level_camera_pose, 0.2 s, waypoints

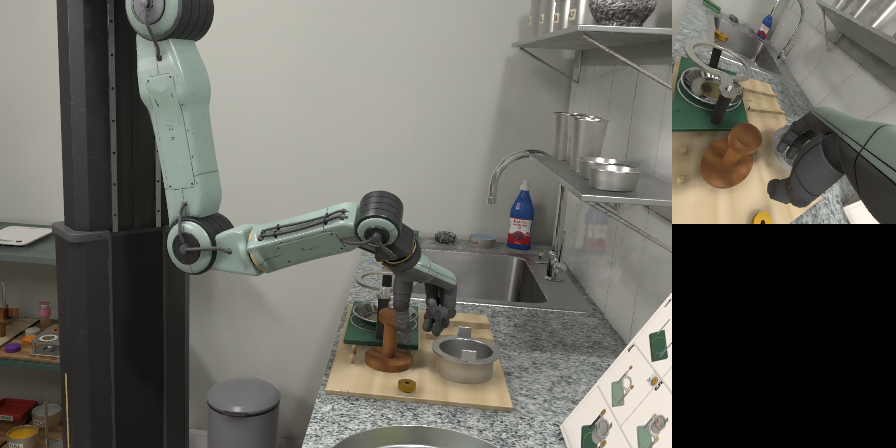R 173 453 1198, 5 100 5, 77 -6 64, 44, tips 19 24 149, 30 87 150, 8 88 149, -13 49 80. Base. Camera 1466, 1 22 98, 100 -5 0
R543613550505600505577494564044t500500500i500500500m500500500r500500500 B500500500

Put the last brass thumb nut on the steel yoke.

R539620540501600501573498569044
